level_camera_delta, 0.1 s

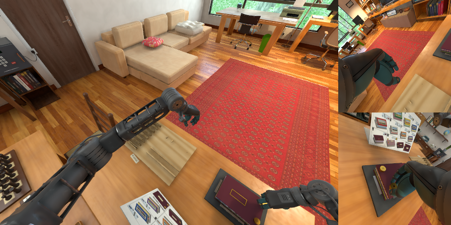R 447 725 72, -1 100 2, -100 -1 -1, 17, tips 15 30 125, 23 62 125, 6 62 125, -10 43 56. L 108 538 401, -3 100 -1, -90 -3 -43, 20, tips 15 -29 125, 24 -64 126, 6 -65 125, -10 -41 66. Base. Camera 819, 0 75 66, 100 0 0

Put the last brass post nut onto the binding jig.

R500502500500500501486t501515496i499494498m500491496r500500500 L500500500t500500500r500500500 B500500500
